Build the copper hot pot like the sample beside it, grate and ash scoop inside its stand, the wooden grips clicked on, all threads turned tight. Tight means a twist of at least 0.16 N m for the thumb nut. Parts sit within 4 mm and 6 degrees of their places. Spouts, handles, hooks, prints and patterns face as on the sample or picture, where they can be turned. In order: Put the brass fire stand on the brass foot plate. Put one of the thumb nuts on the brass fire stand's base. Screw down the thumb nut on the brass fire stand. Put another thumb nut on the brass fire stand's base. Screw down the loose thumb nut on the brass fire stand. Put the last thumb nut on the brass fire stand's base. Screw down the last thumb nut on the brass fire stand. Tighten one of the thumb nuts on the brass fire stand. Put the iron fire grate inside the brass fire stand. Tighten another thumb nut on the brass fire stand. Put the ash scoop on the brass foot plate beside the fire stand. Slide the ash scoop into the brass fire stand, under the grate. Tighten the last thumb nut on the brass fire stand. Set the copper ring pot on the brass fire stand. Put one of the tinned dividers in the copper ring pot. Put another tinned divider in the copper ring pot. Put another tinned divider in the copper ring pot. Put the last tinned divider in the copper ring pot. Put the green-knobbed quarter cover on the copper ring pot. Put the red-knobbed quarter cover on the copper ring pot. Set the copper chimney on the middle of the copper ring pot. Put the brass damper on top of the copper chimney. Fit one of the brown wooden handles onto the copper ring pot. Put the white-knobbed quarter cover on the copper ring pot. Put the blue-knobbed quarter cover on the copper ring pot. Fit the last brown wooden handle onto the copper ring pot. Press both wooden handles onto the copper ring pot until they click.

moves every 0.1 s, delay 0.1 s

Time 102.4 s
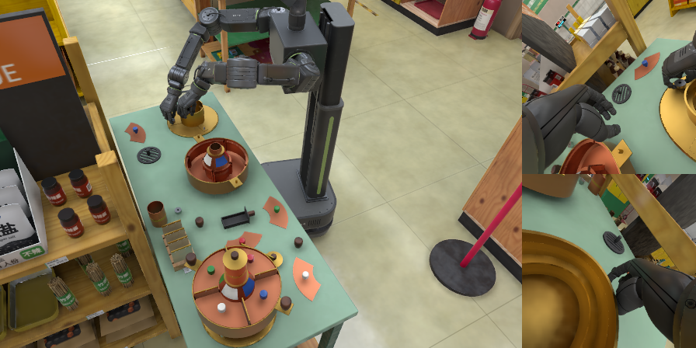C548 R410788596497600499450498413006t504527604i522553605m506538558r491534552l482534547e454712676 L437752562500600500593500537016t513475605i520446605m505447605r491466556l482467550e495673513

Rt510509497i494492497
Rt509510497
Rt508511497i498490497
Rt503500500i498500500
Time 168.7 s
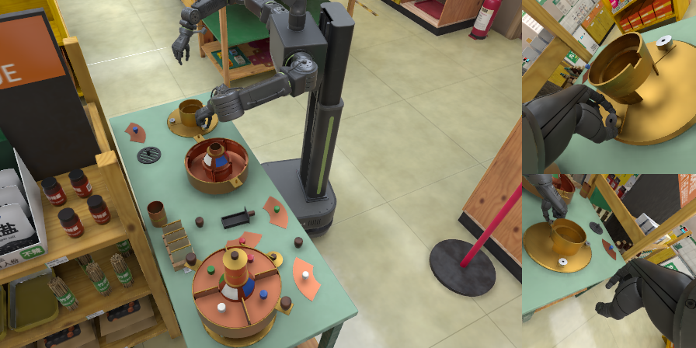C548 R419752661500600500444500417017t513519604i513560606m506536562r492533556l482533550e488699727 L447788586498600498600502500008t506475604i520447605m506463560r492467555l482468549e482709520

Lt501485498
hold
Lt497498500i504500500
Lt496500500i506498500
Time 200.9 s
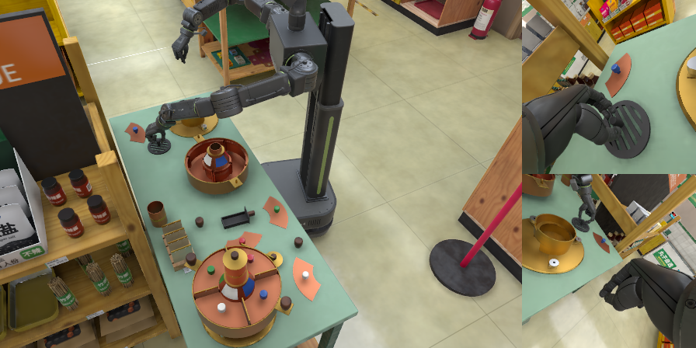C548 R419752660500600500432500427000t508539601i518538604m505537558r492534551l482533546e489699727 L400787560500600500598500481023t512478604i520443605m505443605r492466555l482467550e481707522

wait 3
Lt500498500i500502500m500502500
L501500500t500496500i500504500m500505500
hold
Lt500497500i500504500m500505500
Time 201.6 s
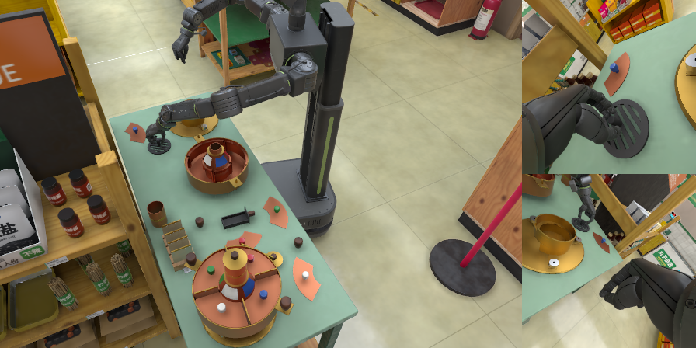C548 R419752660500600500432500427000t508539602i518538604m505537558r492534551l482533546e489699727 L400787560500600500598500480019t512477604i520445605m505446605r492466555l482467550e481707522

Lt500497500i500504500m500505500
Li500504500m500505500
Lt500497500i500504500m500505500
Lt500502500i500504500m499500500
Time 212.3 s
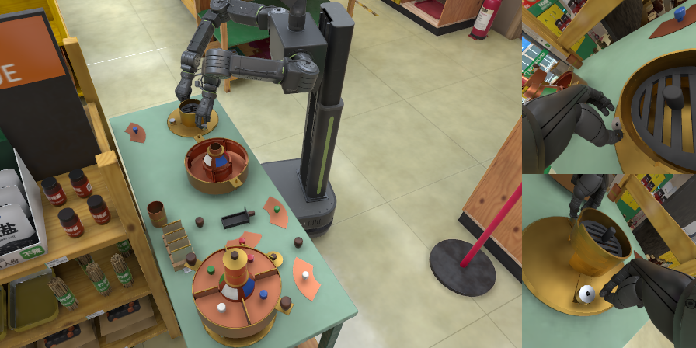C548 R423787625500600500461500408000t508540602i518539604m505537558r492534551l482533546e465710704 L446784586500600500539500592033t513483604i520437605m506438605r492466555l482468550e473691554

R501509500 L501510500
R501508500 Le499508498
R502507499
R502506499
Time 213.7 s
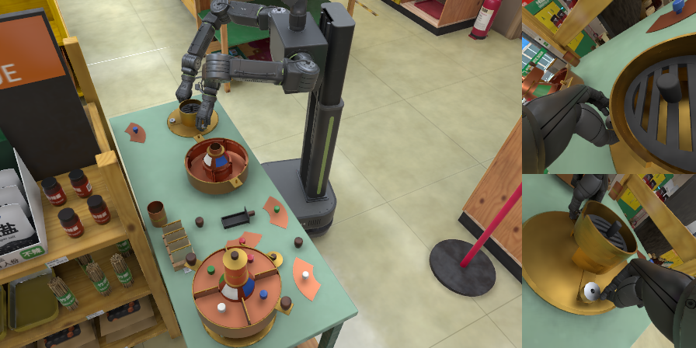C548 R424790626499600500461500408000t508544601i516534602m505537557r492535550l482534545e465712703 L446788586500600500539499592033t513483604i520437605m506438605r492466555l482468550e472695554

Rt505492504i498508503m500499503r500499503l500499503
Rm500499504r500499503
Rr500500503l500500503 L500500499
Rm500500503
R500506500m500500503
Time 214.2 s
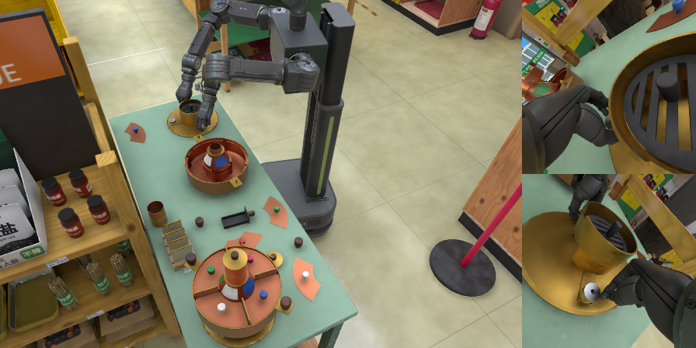C548 R424790625499600500461500408000t507544601i515535603m505537559r492534554l482533549e465712703 L446788586500600500539499592033t513483604i520437605m506438605r492466555l482468550e472695554

hold
Rr500500501 Lt500495500i500504500m500505500
Rt506493503
Lt500495500i500505500m500505500
Lt500496500i500504500m500505500
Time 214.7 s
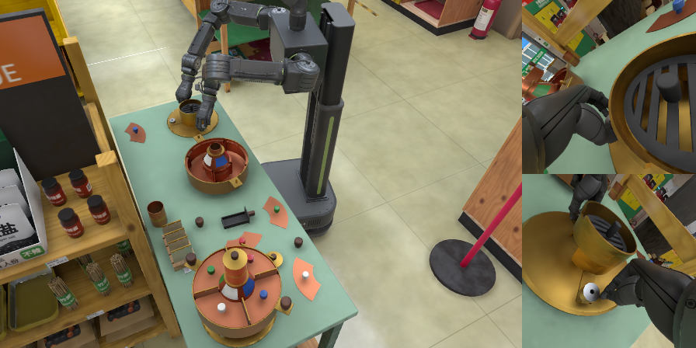C548 R423790625499600500461500408000t507543602i515535603m505537560r492534555l482533550e465712703 L446788586500600500539499592027t513480604i520440605m506442605r492466555l482468550e472695554

Rm500500502 Lt500501500i500504500m500505500
Li500504500m500502500
Li500505500m500499500
Li500505500
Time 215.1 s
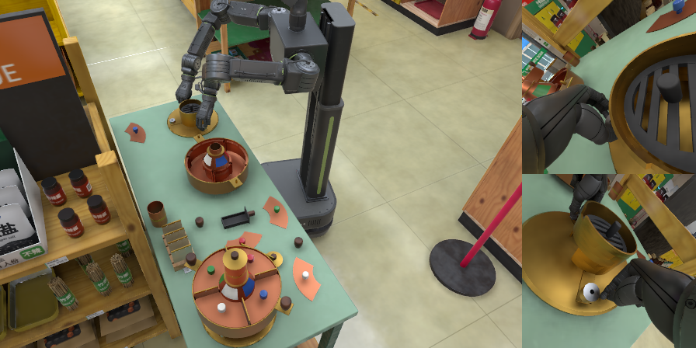C548 R423790625499600500461500408000t507543602i515535603m505537561r492534556l482533550e465712703 L446788586500600500539499592022t513480604i520446605m506445606r492466555l482468550e472695554

Lt500499500i500501500m500501500
Lt500492499i499503499m500505499r500500499
Lt501488498i499505498m499507498r500500497l501500498
Lt501488497
Lt501487496i499506498m500507497l501500498
Lt501485495i498507497m500508496r500500498l501500498
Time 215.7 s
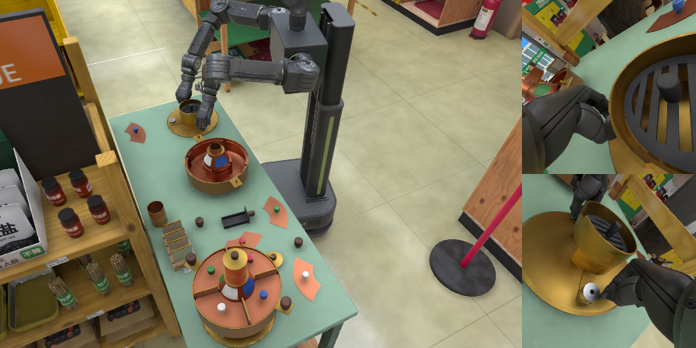C548 R423790625499600500461500408000t507543602i515535603m505537562r492534556l482533550e465712703 L446788586500600500539499592018t513477604i520448605m505446605r492466552l483468547e472695554

Lr500500498
Lr500500498l500500498
Li499507498m500508497r500500498l500500498
hold
L500500500500501500500r499500498l500499498
L500500500500507500500e500502496
L500500500500515500500
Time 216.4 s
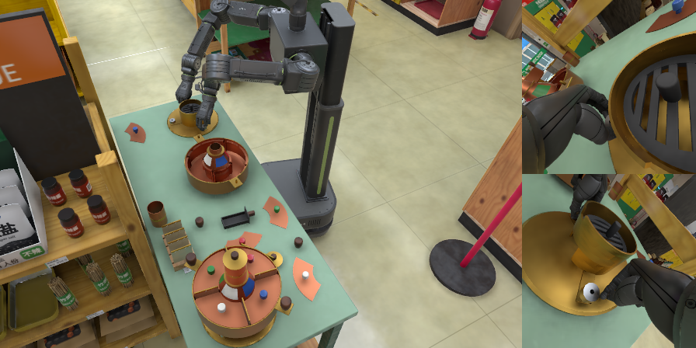C548 R423790625499600500461500408000t507543602i515535603m505537562r492534556l482533550e465712703 L446788586500600500541500591018t512477604i520448605m506446605r492466549l482467544e472695554

L500499499500521500500r500499499l500499499
L501499499500524500500
L500500499500525500500
L500500500500525500500
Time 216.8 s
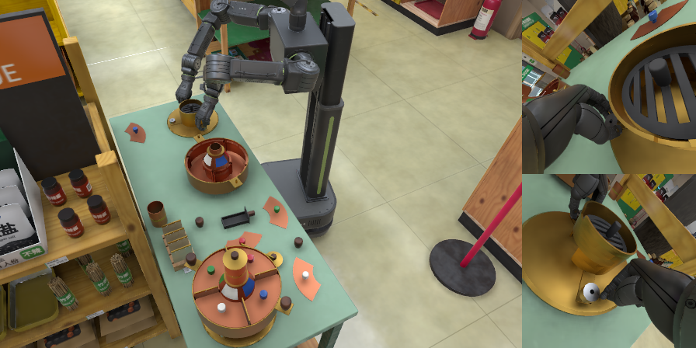C548 R423790625499600500461500408000t507543602i515535603m505537562r492534556l482533550e465712703 L446788586500600500559500581017t515477604i520448605m505447605r492465548l482466543e472694552

L500500500500525500500t497485496r500499499l500499500
L500499500500524500500t496482494i499508497m500507497
L500499500500518500500t495480494i499509497m500508497
Lt495479492i499510496m500508496
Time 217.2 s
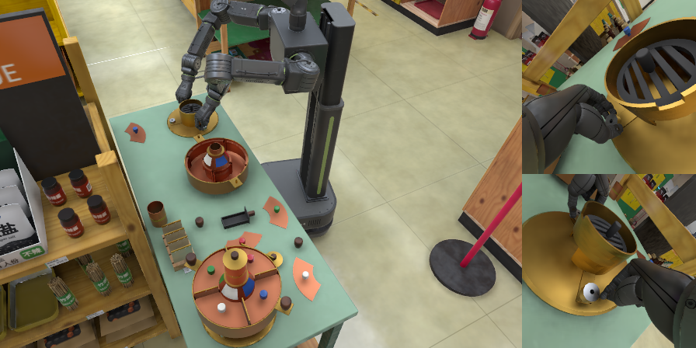C548 R423790625499600500461500408000t507543602i515535603m505537562r492534556l482533550e465712703 L446788586501600500578500562016t517476604i520448605m505448605r492464547l482465543e473691549

Lt494480492
hold
Lt493480493i498509497
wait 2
L500500500500506500500t492480493e501506489
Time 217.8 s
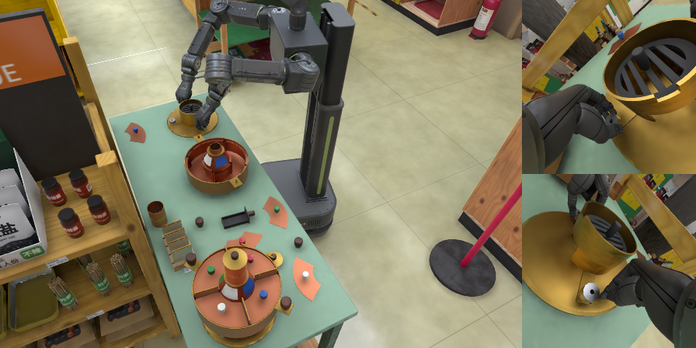C548 R423790625499600500461500408000t507543602i515535603m505537562r492534556l482533550e465712703 L446788586501600500582500558016t517476604i520448605m505448604r492464547l482465543e473691547

L500500499500511500500e502510481
L500500499500516500500e504512473
L500500499500518500500t491480492m500508497e505512473
L500500499500518500500e506513472
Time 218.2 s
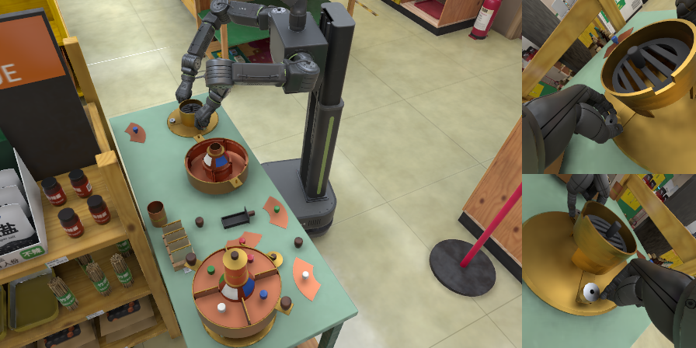C548 R423790625499600500461500408000t507543602i515535603m505537562r492534556l482533550e465712703 L446788586501600500588500548016t517476604i520448605m505448604r492464547l482465543e474693543

L500500499500517500500e506512474
L500500499501513500500t490480492
hold
hold
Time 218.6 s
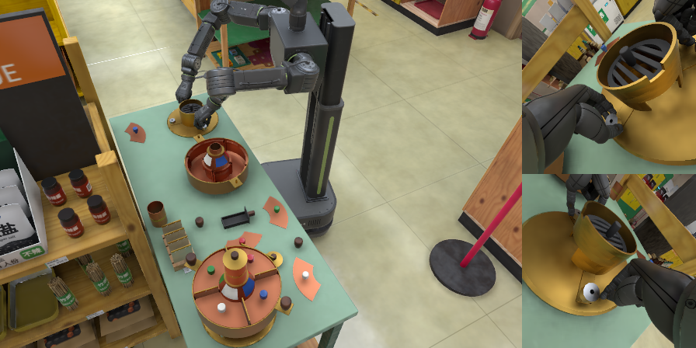C548 R423790625499600500461500408000t507543602i515535603m505537562r492534556l482533550e465712703 L446788586501600500594499533016t517476604i520448605m505448605r492464547l482465543e475697536

hold
hold
Lt494490497i500505499m500504499
Lt500501500i500501500m500501500
Li500499500m500499500
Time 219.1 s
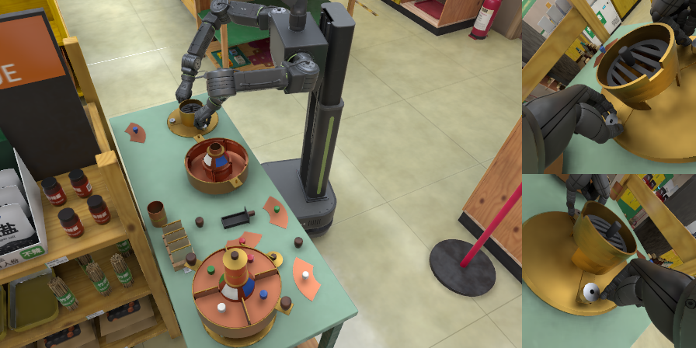C548 R423790625499600500461500408000t507543602i515535603m505537562r492534556l482533550e465712703 L446788586501600500595499532016t518477604i520448605m505448605r492464547l482465543e475697534

Lt499501500i500498500m500498500
Lt498502500i500498500m500497500
Lt498502500i500497500m500497500
Lt496507500i500493500m500492500r500500502l500501502
Lt496506500i500493500r500501503l501502503
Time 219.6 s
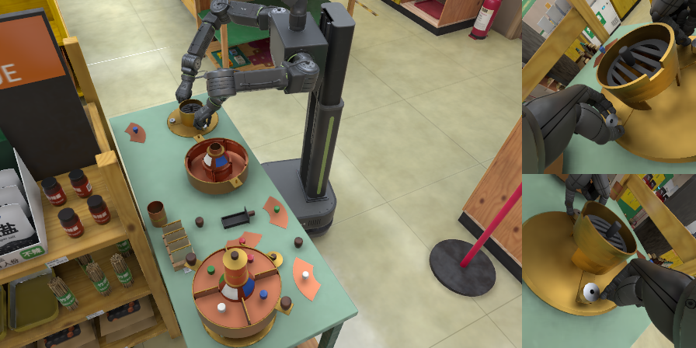C548 R423790625499600500461500408000t507543602i515535603m505537562r492534556l482533550e465712703 L446788586501600500595499531023t517480604i520444605m505444605r492464547l482465543e475697534

Lt497503500r500503504l500502504
Lt498500500r500501505
Li500499500
Lr500499503l501500501
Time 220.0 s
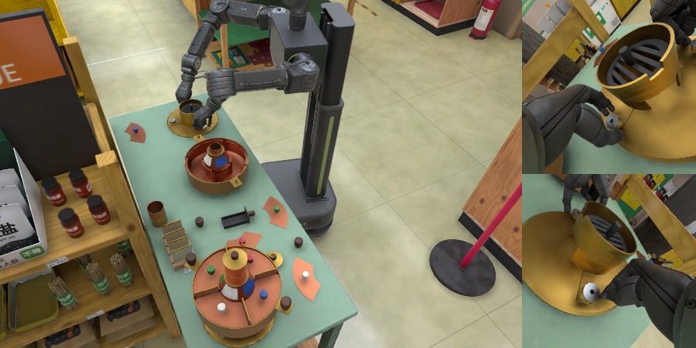C548 R423790625499600500461500408000t507543602i515535603m505537562r492534556l482533550e465712703 L446788586501600500595499531034t513484604i520438605m505438605r492466553l481467547e476697534

Lr500500502l501500501
Lt499500500l501500501
Ll500500502
hold
R501504500 L500498500t500503500i500497500m500496500
R501496501 L500492500t500509500i500491500m500491500
R501486502 L500484499i500491500m500491500
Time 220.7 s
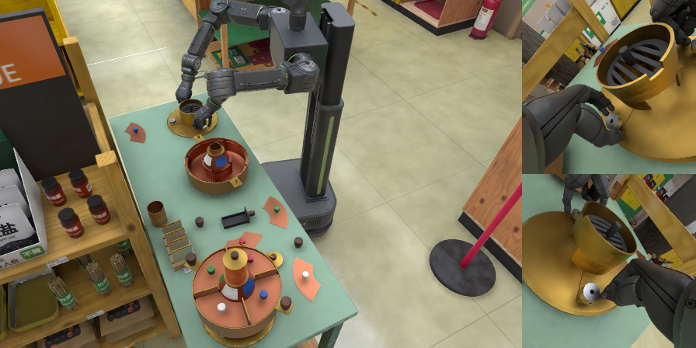C548 R423790625499600500461500408000t507543602i515535603m505537562r492534556l482533550e465712703 L446788586501600500595499531035t513485604i520437605m505437605r492466555l482467550e476697534

R500472509500501500500 L499469495500501500500t500506500
R499459518500503500500 L498457489500503501500
R498451529500505500500 L494450475500507501500e523461469
R497448538500506500500 L490451461500511500500e533467453
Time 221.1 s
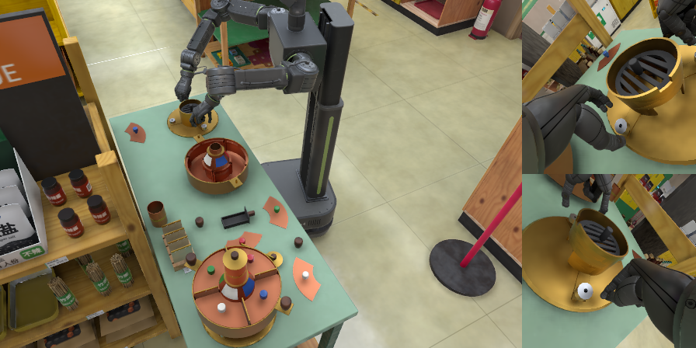C548 R423784628500600500460500408000t506541602i515536603m505537562r492534556l482533550e467709707 L445780585501600500595499530052t512493604i520428605m505428605r492466555l482467550e477692531

R495448544500507499500 L487458447500515500500e545484435
R494449547500507499500 L486467437500518500500e553500429
R495452547500507499500 L488476431500520500500e560516428
R495455547500507499500 L490482427500521501500e564523435
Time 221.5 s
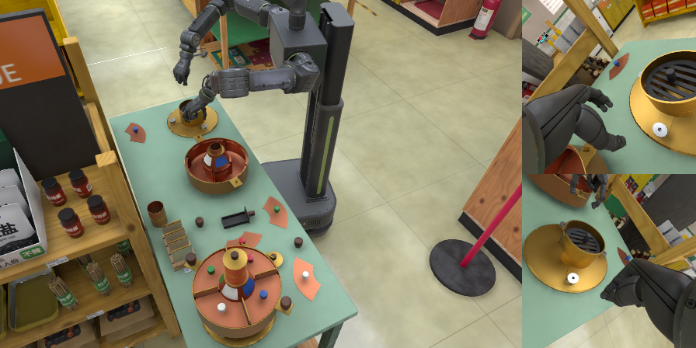C548 R421766643500600500452500412000t506541602i515537603m505537562r492534556l482533550e478702720 L440765568501600500599499513053t513493604i520428605m505428605r492466555l482467550e494685507

R496461543501507500500 L494488426500523501500e565521445
R496469537501506500500t506495502i500506502 L498492425499523501500e562521456
R497480528501505500500 L503496425499524501500e559523465
R498491520 L507498425499525501500e556522472
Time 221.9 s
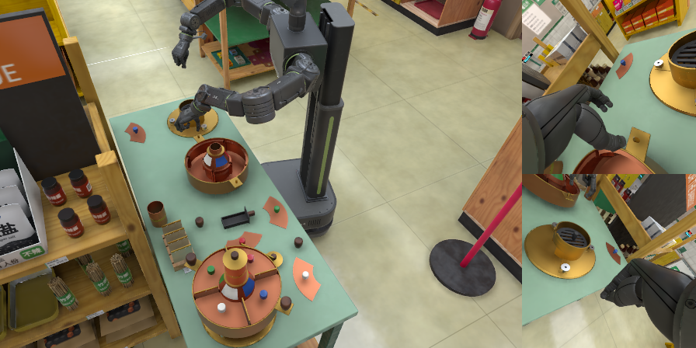C548 R420754655500600500447500415000t506541602i515537604m505537562r492534556l482533550e485700725 L438761547501600500600499492053t513493604i520428605m505428605r492466555l482467550e510690493

R499498512t505496502 L512501425500525501500
L517501426500526501500
Rt504496501i500505502 L523501429500526501500
L528501431500526501500
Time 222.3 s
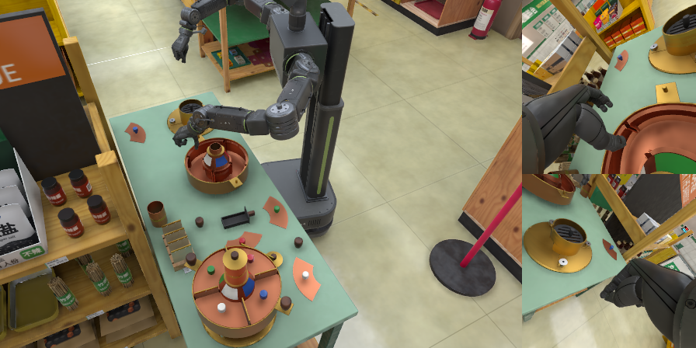C548 R419752660500600500444500417000t507540603i516537604m505537563r492534556l482533550e488700727 L441761520501600500592500462053t513493604i520428605m505428605r492466555l482467550e531699484

L533502434500526501500
Ri500505502 L538502437500526501500
Rt504497501i501504501 L543503440499526500500
L547505443499526500500
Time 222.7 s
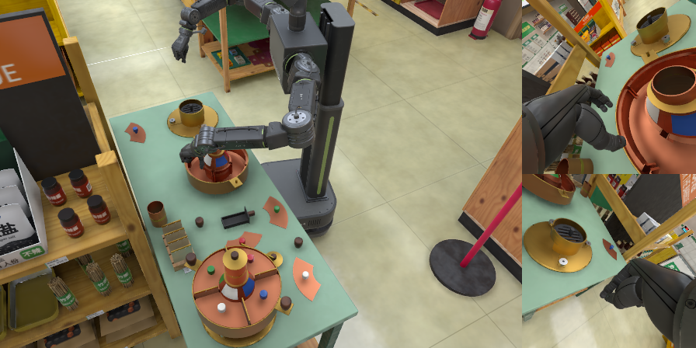C548 R419752660500600500444501417000t507540602i516537604m505537563r492534556l482533550e488700727 L450762501500600501581500441053t513493604i520428605m505428605r492466555l482467550e539702482

Rt503500500i501501501m500500499r500500499 L551507447499525500500
Rm500500497r500500497l500500498 L554510450500524500500
L556513453500523499500
Rm500500497r500500498l500500498 L557518456500522499500
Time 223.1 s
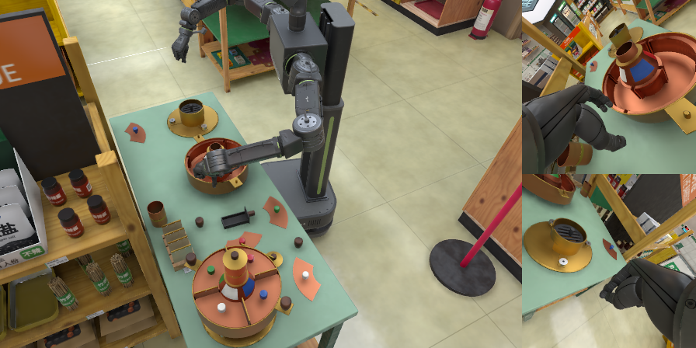C548 R419752660500600500444501417000t508541601i517536603m505537561r492534554l482533549e488700727 L465764483499600500562501421053t513493604i520428605m505428605r492466555l482467550e547705482

Rm500500498r499500498l500500498 L556523461499521499500
Rm500500498 L553528467499519499500
L544532475499515499500
Ri501502501 L533533483499511499500
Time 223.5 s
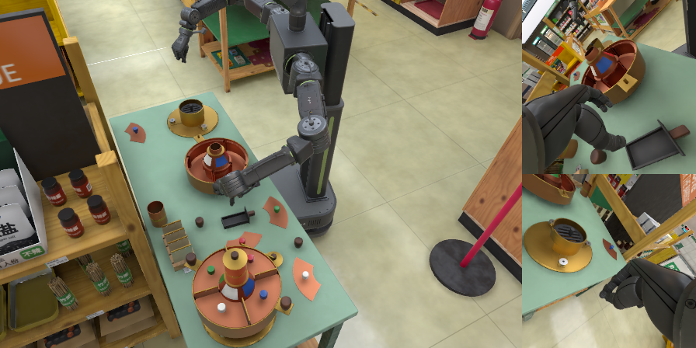C548 R419752660500600500444501417000t508541601i517536603m505537558r491534551l482533547e488700727 L482771469499600501542501409053t513493604i520428605m505428605r492466555l482467550e551707482

Rl501500500 L520530490
Rt502498501i500503501 L511523495500504499500
Rt502497501i500504501m500500501r500500501l501500501 L505514499
Rm500500502r500500502
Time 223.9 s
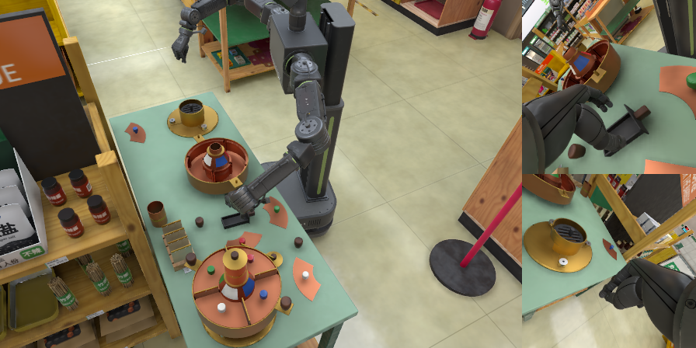C548 R419752660500600501444501417000t508541601i518537604m505537557r491534551l482533546e488700727 L491781464499600501533501406053t513493604i520428605m505428605r492466555l482467550e549708482

R501499501m500500502l500500502 L501502501
Rm500500502 L501500501499500500500
Rt502499501m500500501
hold
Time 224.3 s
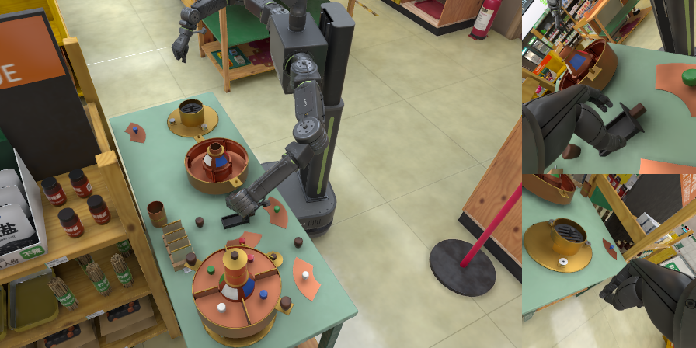C548 R419752660500600501444501417000t508539602i517536603m505537560r491534553l482533548e488700727 L491782464500600501533501405053t513493604i520428605m505428605r492466555l482467550e548709482

hold
Rt502498501i501505502
L500499501
R501500501m500500501r500500501 L500498502
hold
